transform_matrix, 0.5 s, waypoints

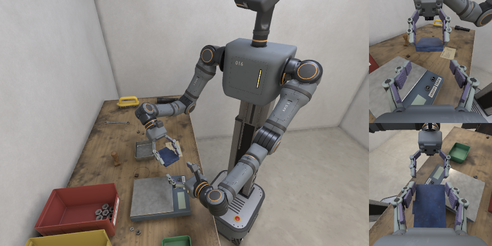R 528 -122 157, 18 78 -60, 97 -26 -4, 71. L 540 -64 122, -25 -94 -24, -97 25 3, 90. Camera 935 306 766, -62 -52 -59, -63 78 -3
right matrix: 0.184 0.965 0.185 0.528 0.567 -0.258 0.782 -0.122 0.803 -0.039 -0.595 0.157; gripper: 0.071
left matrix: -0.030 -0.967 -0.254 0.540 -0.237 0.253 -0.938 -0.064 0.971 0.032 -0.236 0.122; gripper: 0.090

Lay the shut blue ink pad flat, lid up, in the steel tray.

right matrix: 0.282 0.894 0.349 0.517 0.519 -0.448 0.728 -0.223 0.807 -0.024 -0.590 0.137; gripper: 0.058
left matrix: -0.031 -0.966 -0.256 0.542 -0.232 0.256 -0.939 -0.016 0.972 0.030 -0.232 0.124
